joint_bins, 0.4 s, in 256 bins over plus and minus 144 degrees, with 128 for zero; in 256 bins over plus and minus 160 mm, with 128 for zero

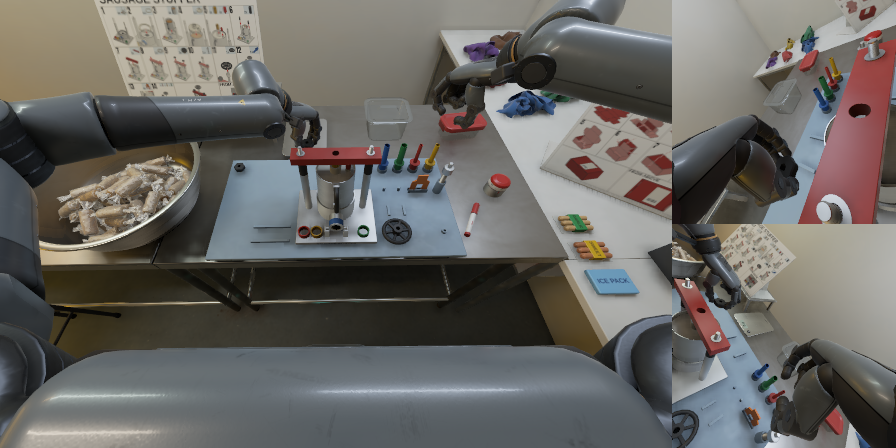R joints 74 93 -69 120 87 -50 25, 581 -249 331, 0 0 -100, 90 43 0, 12, tips 17 26 108, 26 66 109, 6 44 74, -13 40 67. L joints 79 57 -86 100 68 -41 36, 653 74 208, 0 0 -100, -82 57 0, 28, tips 17 -24 123, 25 -68 125, 6 -68 124, -14 -43 56. Torso joints 774. Base. Head 0 58. Camera 119 -1 654, 52 0 -85, -1 -100 0

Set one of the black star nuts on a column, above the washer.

128 128 128 128 128 128 128 32 128 128 128 128 128 128 128 128 128 128 128 128 134 124 130 131 129 121 134 35 128 128 128 128 128 128 128 128 128 128 128 128 129 128 128 128 128 128
